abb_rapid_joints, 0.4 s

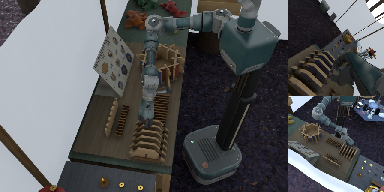R joints 84 28 -109 93 68 -32 6, 559 47 1009, 17 -6 -98, 37 93 1, 21, tips 15 29 125, 24 65 125, 7 65 126, -10 40 66, -21 39 60. Torso joints 861. Base. Camera 802 784 2191, -19 -60 -78, -94 35 -4
MoveAbsJ [83.7,28.3,-108.5,93.5,67.9,-31.8,5.7], vmax, fine, tool0;
g_MoveTo 21.2;
Set_thumb [14.9,28.8,124.6];
Set_index [23.7,65.1,125.3];
Set_middle [6.6,65.0,125.5];
Set_ring [-10.2,40.4,65.7];
Set_little [-21.2,38.7,59.7];
Set_torso [860.9];
Set_base [0.0,0.0,0.0];

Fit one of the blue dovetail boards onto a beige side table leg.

MoveAbsJ [78.7,9.7,-107.0,69.7,66.1,-31.9,10.5], vmax, fine, tool0;
g_MoveTo 20.7;
Set_thumb [14.8,28.7,124.6];
Set_index [23.7,65.0,125.3];
Set_middle [6.7,64.9,125.6];
Set_ring [-10.3,40.4,65.7];
Set_little [-20.9,38.6,59.8];
